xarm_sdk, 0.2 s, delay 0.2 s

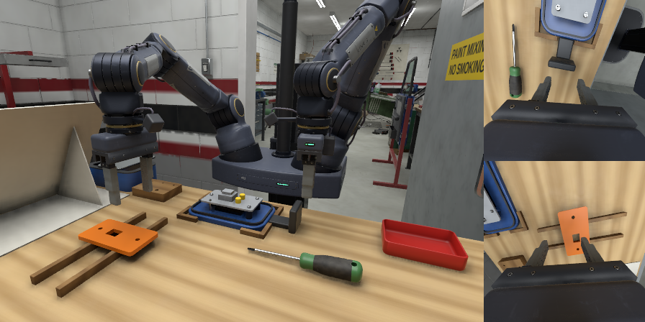R 612 -129 989, 0 0 -100, 99 -11 0, 66. L 418 180 980, 0 0 -100, -99 -11 0, 52. Base. Camera 982 274 1198, -88 -39 -28, -41 91 1
right.set_servo_cartesian([612.1, -129.0, 988.6, 180.0, 0.1, 83.9])
right.set_gripper_position(507)
left.set_servo_cartesian([418.0, 180.2, 980.3, -179.9, 0.0, -83.7])
left.set_gripper_position(400)
base.move(0.0, 0.0, 0.0)

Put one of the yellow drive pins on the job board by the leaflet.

right.set_servo_cartesian([535.5, -58.2, 988.2, 179.9, 0.2, 68.9])
right.set_gripper_position(149)
left.set_servo_cartesian([392.7, 234.5, 1005.6, -179.9, -0.1, -67.4])
left.set_gripper_position(401)
base.move(-0.1, 0.0, 0.0)
